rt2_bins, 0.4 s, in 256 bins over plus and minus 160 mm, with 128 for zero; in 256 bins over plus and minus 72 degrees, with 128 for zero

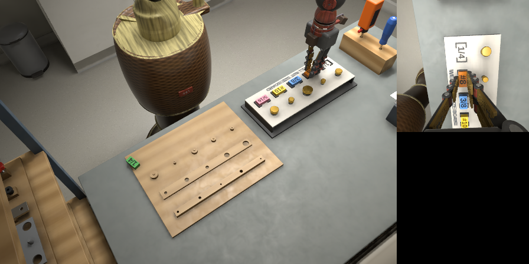R 428 402 71, -1 0 -100, 99 11 -1, 21. Base. Camera 1026 -256 891, -55 19 -81, 45 89 -9

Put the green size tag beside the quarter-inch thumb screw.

0 128 128 128 128 128 128 194 128 128 128
